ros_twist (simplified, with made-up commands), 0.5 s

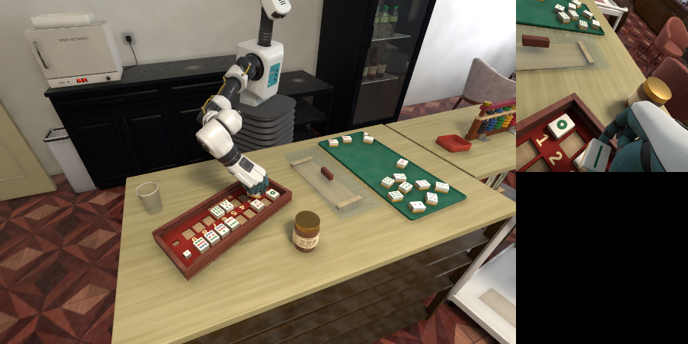R 461 -628 86, -11 17 -98, 97 25 -7, 21, tips 15 21 124, 15 70 125, 7 45 63, -10 43 56, -22 42 51. Base. Camera 851 -1104 611, -50 63 -60, 80 60 -3

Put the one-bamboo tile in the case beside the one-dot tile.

twist: {linear: {x: 0.001, y: 0.000, z: -0.001}, angular: {x: 0.00, y: 0.00, z: 0.00}}
gripper: {position: 0.006}
thumb: {thumb_x: 0.000, thumb_y: 0.000, thumb_z: 0.000}
index: {index_x: 0.000, index_y: 0.000, index_z: 0.000}
middle: {middle_x: 0.000, middle_y: 0.000, middle_z: 0.000}
ring: {ring_x: 0.000, ring_y: 0.000, ring_z: 0.000}
little: {little_x: 0.000, little_y: 0.000, little_z: 0.000}
cmd_vel: {linear: {x: 0.193, y: 0.217}, angular: {z: -0.352}}
